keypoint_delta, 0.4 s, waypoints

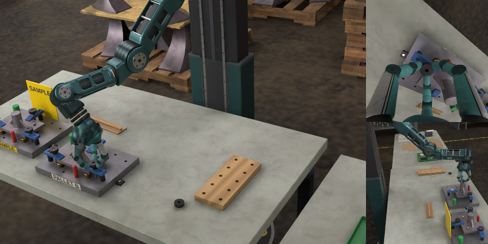R -366 991 1417, 0 100 1, -86 0 51, 25, tips 0 -21 152, 18 10 152, -18 11 152. Base. Camera 1080, -4 52 85, 100 8 0

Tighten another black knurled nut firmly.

R503500502462501490534501504t500514495i485491492m514491493 B500500500
